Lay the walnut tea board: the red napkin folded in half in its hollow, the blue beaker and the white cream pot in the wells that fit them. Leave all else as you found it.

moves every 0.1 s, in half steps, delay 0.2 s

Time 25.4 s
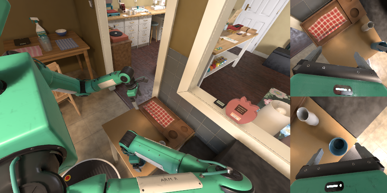C545 R507689316526597499498500400110e556593264 L502658394534594496488500401110e406654414

hold
R500520500
R504542500
R504554500
R504556500
R504550500
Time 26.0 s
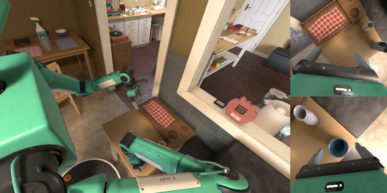C545 R508694316526597499498500400110e556596265 L502658395534594496488500401110e406654414

R504540500
R502522500
hold
hold
R498498500
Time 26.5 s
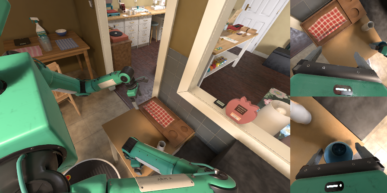C545 R509706316526597499498500400110e554603265 L502658395534594496488500401110e406654414

hold
hold
hold
R498498500
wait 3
R498500498500500500460
R498500498500500500460
R498498500500500500460
R498498500500500498460
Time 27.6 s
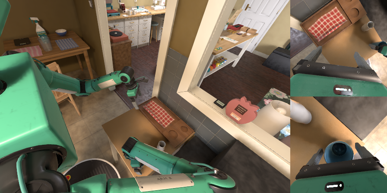C545 R509706316526597499498500400099e554603266 L502658395534594496488500401110e406654414

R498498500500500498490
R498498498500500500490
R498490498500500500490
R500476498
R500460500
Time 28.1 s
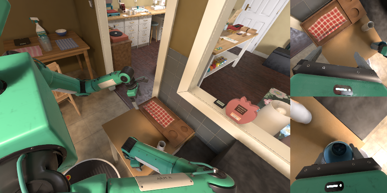C545 R509706317526597499498500400073e554604266 L502658395534594496488500401110e406654414

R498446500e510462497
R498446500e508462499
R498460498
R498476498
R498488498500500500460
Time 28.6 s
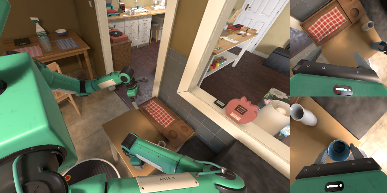C545 R509695317526596499498500400075e556596265 L502658395534594496488500401110e406654414

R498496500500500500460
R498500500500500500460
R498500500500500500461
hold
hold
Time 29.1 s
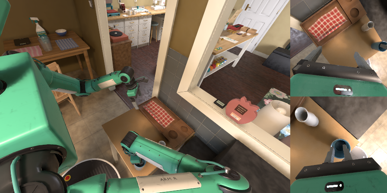C545 R509692317526597499498500400021e556594264 L502658395534594496488500401110e406654414

R498498498500500500540
R498498498500500500540
R500498500500500500540
R500498500500500500540
R498498498500500500540
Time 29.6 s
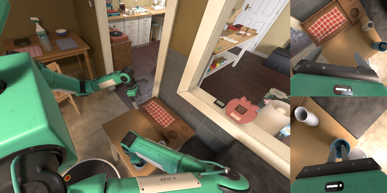C545 R509692317526597499498500400028e556594264 L502658395534594496488500401110e406654414

R498498498500500500540
R498498498500500500523
hold
R498508498
R500524498
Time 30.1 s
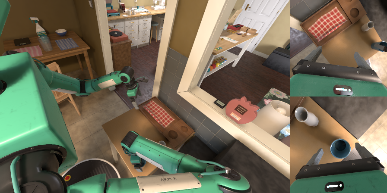C545 R509692317526597499498499400110e556594264 L502658395534594496488500401110e406654414

R500538496
R500548496
R498550496
R500542496
R500528498
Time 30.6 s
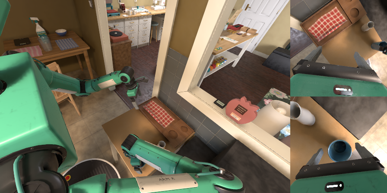C545 R509700316526597499498499400110e555600265 L502658395534594496488500401110e406654414

R498512498
hold
hold
R498498498500500498460
R498498498500500498460
